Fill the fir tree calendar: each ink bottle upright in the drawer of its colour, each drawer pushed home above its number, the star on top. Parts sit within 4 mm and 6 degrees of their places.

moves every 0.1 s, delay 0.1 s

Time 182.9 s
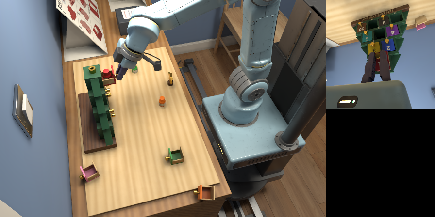C553 R460666407455588489523500403011e560597428

hold
hold
hold
hold
hold
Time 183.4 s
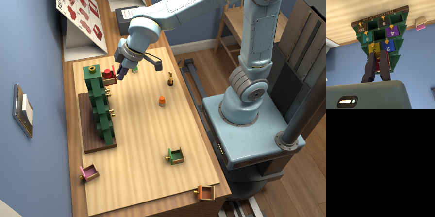C553 R460666407454588489523500403011e561597428

R498499500
R496499500499500500500
R495500499
R495500499
R494500498
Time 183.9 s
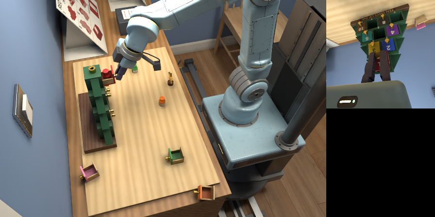C553 R458666407455588488523499403011e559597428

R494500498
R494500498
R495500499
R495500499
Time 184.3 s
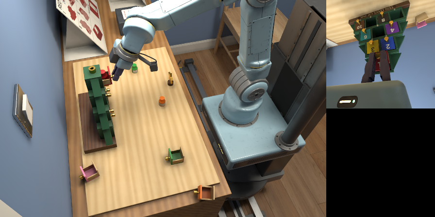C553 R456666406455588488523499403011e556597427

R495499499
R494499498
R494500498
R495501498
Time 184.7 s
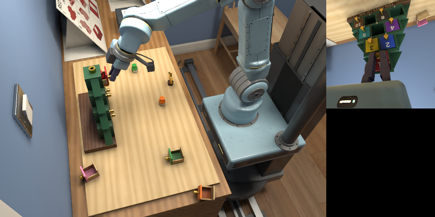C553 R453665406455588488523499403011e554598426

R495500499
R495499499
R494500499
R495500499
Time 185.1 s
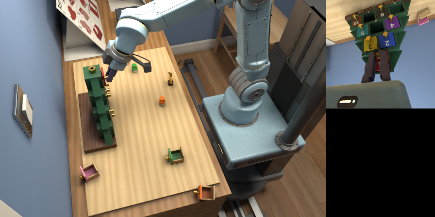C553 R451665405454588488523499403011e552598425

R496500499
R497500499
R498500499
R498500499
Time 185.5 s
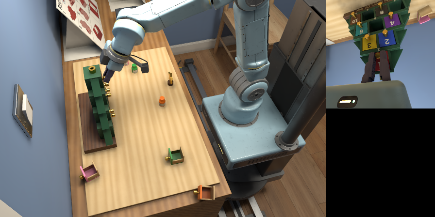C553 R450666405455588488523499403011e551599425

R500500500
hold
hold
hold
hold
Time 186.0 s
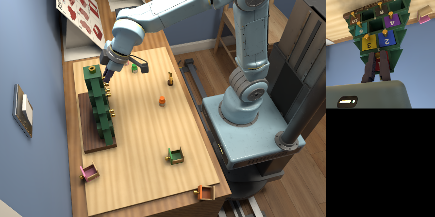C553 R450666405455588488523499403011e551599425

hold
R500499500500500500510
hold
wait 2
R501500500
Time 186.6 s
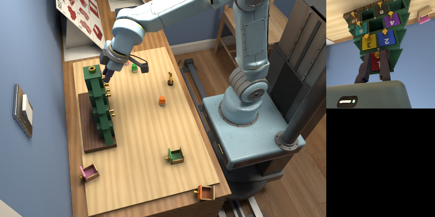C553 R450666405455588488523499403021e551599425

R502500499
R507500499
R514499502500501500500
R517500498500505500500
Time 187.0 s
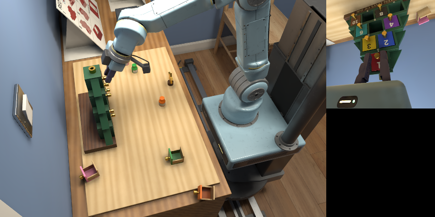C553 R453665405454588489522499403021e554598426

R517504488500510500500
R512510476501514500532
R505514468501517500500
R499517463500518499500
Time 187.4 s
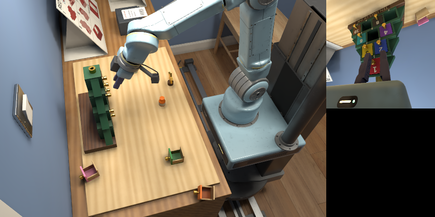C553 R458669396453588498503499400029e555598423

R496517462500519499500
R495516462500519500500
R492517462500519500500
R490516463500519500500
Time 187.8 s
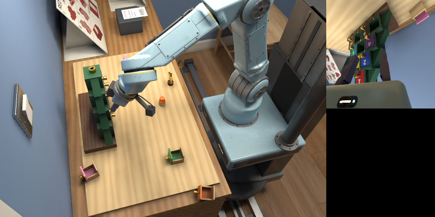C553 R456676379455589511475499403053e546602411

R488517463500519500500
R487517464500518500500
R485516465500518499500
R482516466500519499500
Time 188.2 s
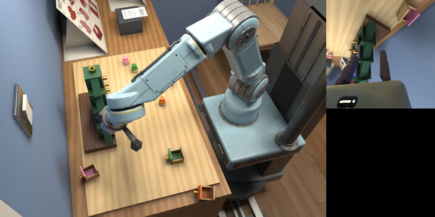C553 R450684363461589523449500414053e535612394

R480517467499519500500
R479518468499518500500
R479518469500518500500
R479520470500518500500
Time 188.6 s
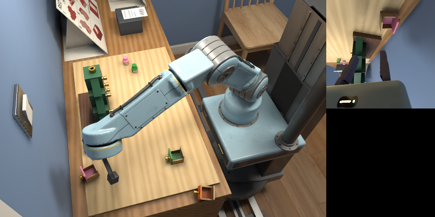C553 R441691349470590533427500432053e523629378

R479522475500516500500
R483520483499513500500
R490515493499509500500
R496508499500505501500
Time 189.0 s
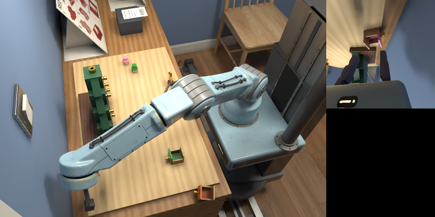C553 R434700342478590538414501448053e513646369

hold
hold
R500499500
hold
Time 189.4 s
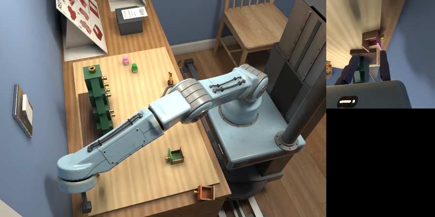C553 R434701342478590539414500450053e512647369

R499503501
R497508504499499500500
R494515507
R493520510500498500500
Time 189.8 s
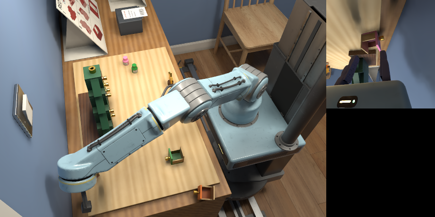C553 R433704343477590537414500449053e512647370

R493521509
R495515507
R499508504500500500494
R502503503
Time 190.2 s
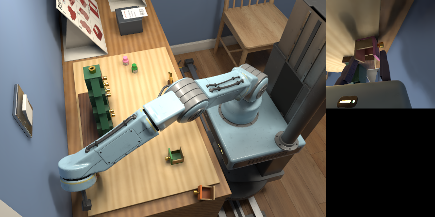C553 R431711347477590538415500448047e510648370

R503500502
hold
hold
R500501501500500500492
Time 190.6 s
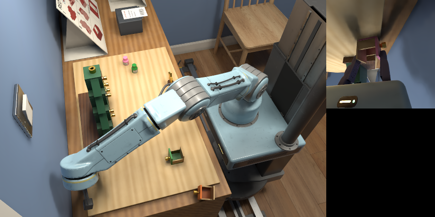C553 R431711347477590537415500448047e511647370

hold
R500500500
hold
R500499500500500500495
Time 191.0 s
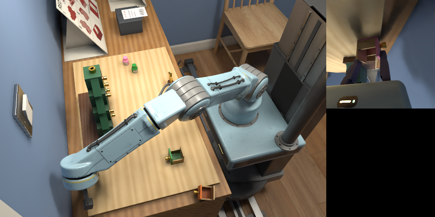C553 R431711347477590537415500448043e511647370

R501492499500498500500
R501484498500496500500
R502477498500493500500
R503475500500490500500
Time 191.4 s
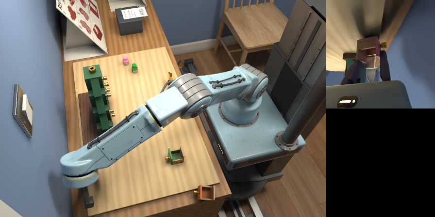C553 R432705346475590536418500442043e513643372

R512481508500488500500
R522489516500487500500
R530495521500486499500
R534498524500485499500
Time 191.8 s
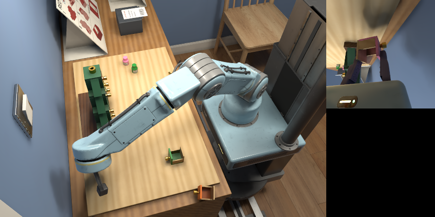C553 R440699352468590530431500427043e522628379

R537499526500484500500
R540499528500482500500
R541500531501481499500
R540500532501481499500
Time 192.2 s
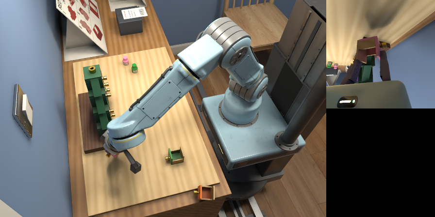C553 R457699364461590521453500412043e537612392

R538501534500481499500
R535501537500481499500
R529501541500482499500
R524500543500482499500
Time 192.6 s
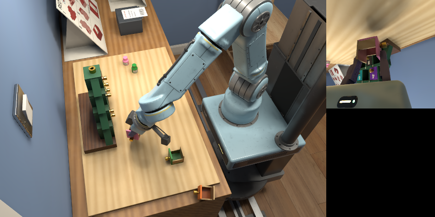C553 R473699382457590507484500401043e549602409

R517500545500482500500
R510500543500483500500
R505501539501485499500
R501500532501488499500
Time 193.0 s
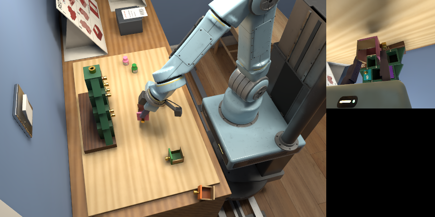C553 R477699399456590497506500400043e556598422

R499500525500490500500
R497500523500491500500
R497500522500491500500
R496500522500490500500
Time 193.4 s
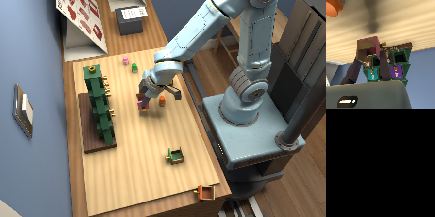C553 R476699410457590491521500402043e557597427

R494500522500490500500
R493500522500490500500
R494500523500490500500
R494500526500490500500
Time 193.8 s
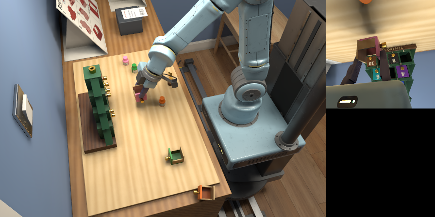C553 R474699419459590485533500406043e555598431

R492501529500488500500
R491501532500487500500
R490501536500485500500e486504521
R489502541500483500500e483506526
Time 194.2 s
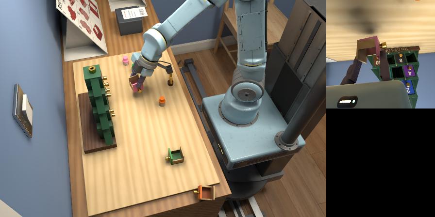C553 R470699433462590478551500414043e550599438

R490506535500485500500
R494511521500488501500
R498518510501490501500
R500524503501491500500
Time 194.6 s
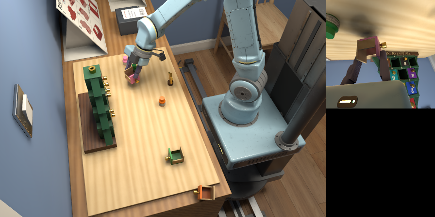C553 R467704444467590471566500425043e543602447

R500522499500493500500
R500514500
R501507500
hold
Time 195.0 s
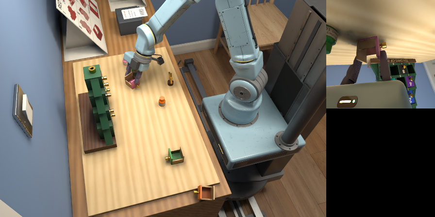C553 R467710444468589469571501429043e538604451

R500503500
hold
hold
R500500500500500500500
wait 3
R500500500500500500510
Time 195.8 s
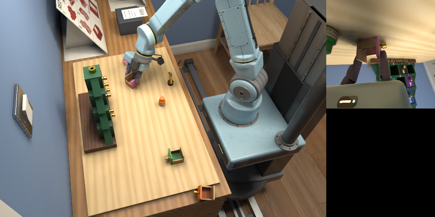C553 R467710444468589469571501429043e539604451

R500500500500500500509
hold
hold
hold
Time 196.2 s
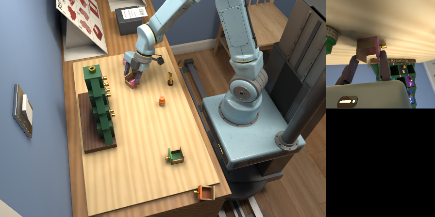C553 R467710444468589469571501429052e539604451

R502500499500500499500
R504498499
R504491501
R504484504501501500500
R503479508502506499500
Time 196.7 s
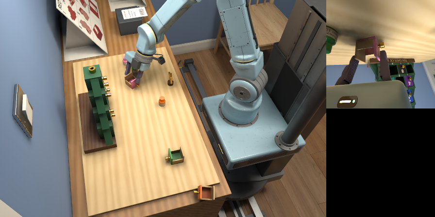C553 R468708445469590469571500429052e542603449

R502478511502511497476
R497483514502515496500
R492488518503517496500
R490493519503517496500
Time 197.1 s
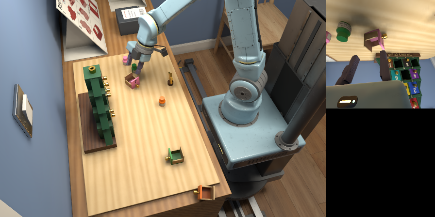C553 R468700450468592478557500418052e546601445

R489495519503517495500
R488496519503517495500
R488497519502517495500
R488498519502518495500
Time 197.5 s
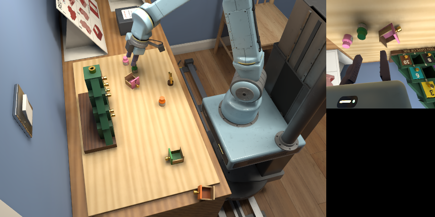C553 R463697458470595489534500406032e542602443

R488499518502518495500
R488500518501517495500
R488500518501517495500
R488501518500517495500
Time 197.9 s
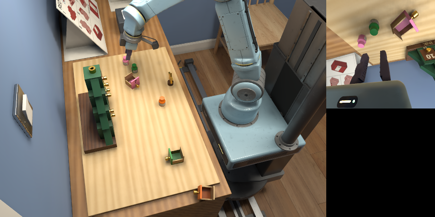C553 R458697467476597498508500400028e535604443

R489503516500517495500
R490507515500517495500
R492510512500515495500
R495509508500511497500
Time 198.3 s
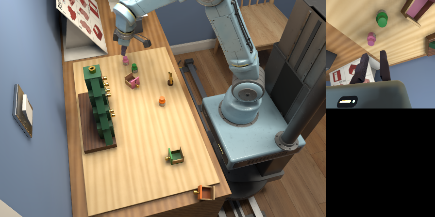C553 R454699473484599503483500402028e526609443

R498506503500506499500
hold
R500501500
R500500500500500500500
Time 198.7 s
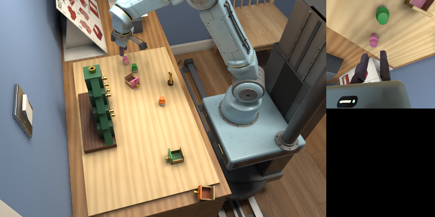C553 R453701475486599504475500403028e525610443

hold
R500501500
R501505500
R502510501
R502516501
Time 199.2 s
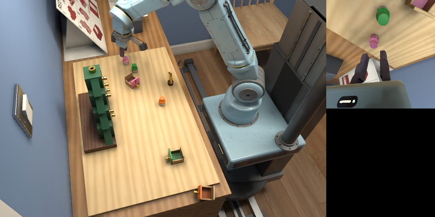C553 R453704475486599504475500403028e524610443

R501520501
R500516501
R501510501500500499494
R501505502
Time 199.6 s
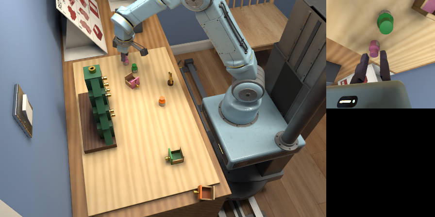C553 R453710475487599504475500403027e521612445

R501502503
R501500503
hold
hold
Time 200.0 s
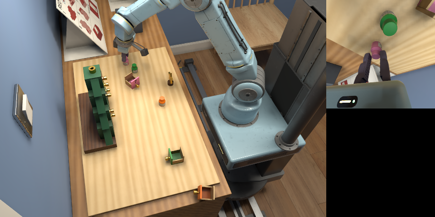C553 R454711476487599504475501403022e521612445

R500500500500500500492
hold
hold
hold
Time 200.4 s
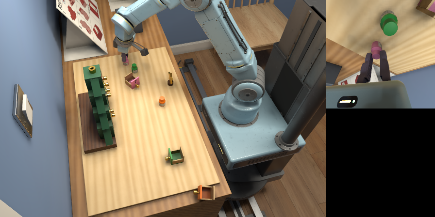C553 R454711476487599504475501403018e521612445

R500499500
R500492500500502500496
R500482500500504501500
R500471500500508501500
R501465498500512500500
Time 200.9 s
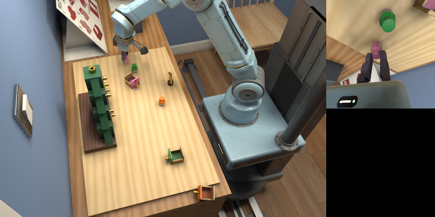C553 R454706476486599504470500404018e524610443

R503471487500513499500
R507483475500513500500
R510492463500515500500
R513497456500516500500
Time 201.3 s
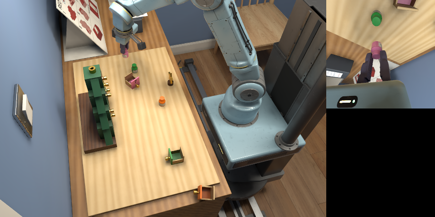C553 R456695469488599507452500412018e531606436

R513500453500517500500
R513502457500516500500
R508505470500511500500
R504505484500506500500
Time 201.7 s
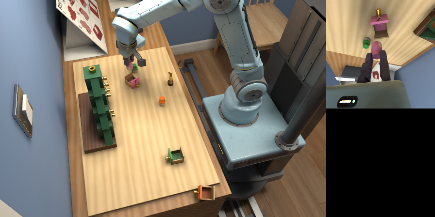C553 R461695450489599510433500426018e536603428

R502504494499503499500
hold
hold
hold
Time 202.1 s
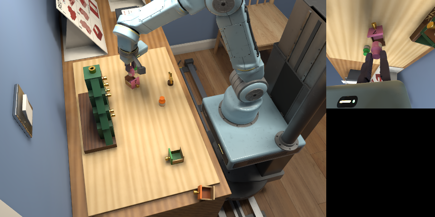C553 R462697447491599510430500429018e536604427

R499508499
R499517499
R499525500
R500527500
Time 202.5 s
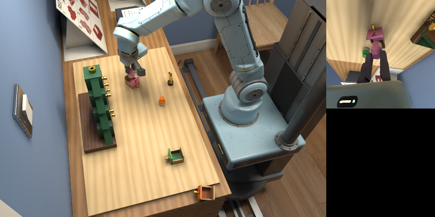C553 R462701447491599510430500429018e532605427

R500520500
R500512500
R500505500
R500502500500500500510
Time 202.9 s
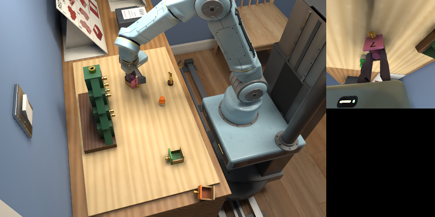C553 R462709447490599510430500429018e529607426

R500500500500500500508
hold
hold
hold
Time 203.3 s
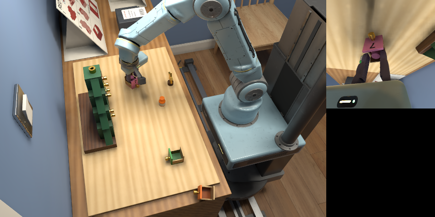C553 R462709447490599510430500429026e528607426

R499498499
R499496499
R499493499501500501500
R500491499502500502500
R503490496504501505500
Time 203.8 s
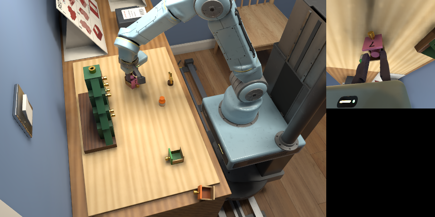C553 R461707447490599511430500429026e530606426

R507492494507502507500
R510497491510502509500
R511503489511502510500
R511506489510503510500
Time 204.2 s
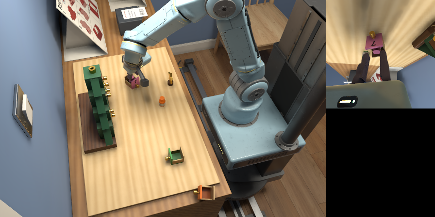C553 R464705443479595522428500431026e538603419

R509506491509503509500
R506505494507502507500
R504503496504501504500
R502501498
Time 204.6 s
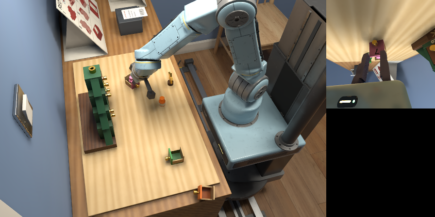C553 R468707440469589534426500433026e541604410

hold
R500500500
hold
R500501501
R499504502
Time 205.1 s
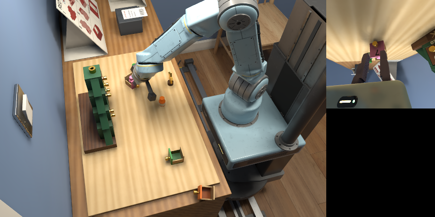C553 R468707440468588535426500433026e541604410

R498509502
R497515502
R498518502
R499515501501500500500
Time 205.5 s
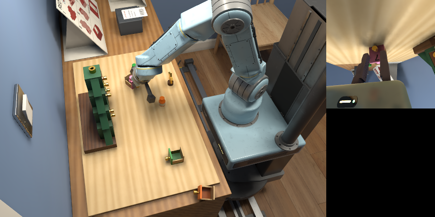C553 R467713441469588535426500433026e536607407

R500509500501500500490
R502504501
R503502504
hold
